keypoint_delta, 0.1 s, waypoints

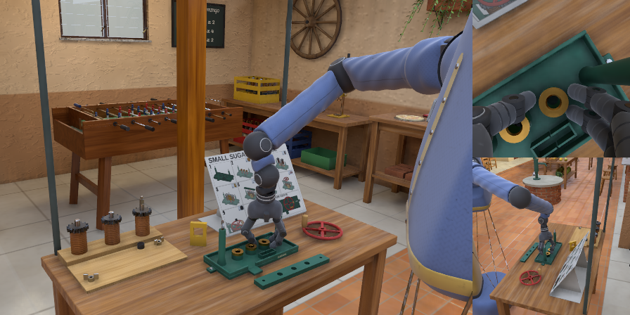R 113 647 1288, 2 96 27, 100 -4 6, 40, tips 0 -32 177, 15 31 178, -15 31 178. Base. Camera 685, 1 27 96, 100 -3 0

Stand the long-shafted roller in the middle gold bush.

R500468500496500500505500500t500500500i500500500m500500500 B500500500
